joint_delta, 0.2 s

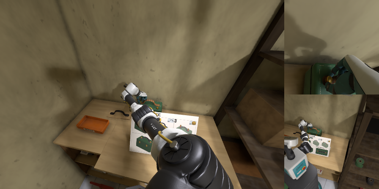R joints 47 32 30 -15 -72 79, 474 -661 945, 0 0 -100, -15 -99 0, 5, tips 14 32 124, 16 61 125, 6 43 72, -10 40 63, -21 39 57. Torso joints 451. Base. Head -54 37. Camera 43 -77 1568, 46 -65 -60, -81 -58 0

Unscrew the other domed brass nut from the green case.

R409527640581510384495t502515495i502485495m500500497r500500497l501501498 B500500500
